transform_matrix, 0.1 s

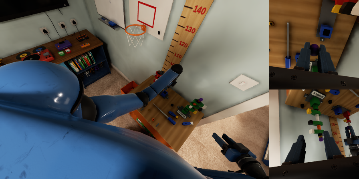R 353 -365 1028, 71 29 -64, -38 93 0, 42. L 610 -11 924, 0 0 -100, 93 -37 0, 21. Base. Camera 91 32 1593, 47 25 -85, 47 -88 0
right matrix: -0.593 -0.375 0.712 0.353 -0.241 0.927 0.288 -0.365 -0.769 -0.001 -0.640 1.028; gripper: 0.042
left matrix: 0.366 0.930 0.004 0.610 0.931 -0.366 -0.001 -0.011 0.001 0.004 -1.000 0.924; gripper: 0.021
base: 0.000 0.000 0.000

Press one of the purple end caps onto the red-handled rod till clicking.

right matrix: -0.593 -0.375 0.712 0.353 -0.241 0.927 0.288 -0.365 -0.768 -0.001 -0.640 1.028
left matrix: 0.366 0.931 0.003 0.634 0.931 -0.366 0.002 0.016 0.002 0.002 -1.000 0.962; gripper: 0.000
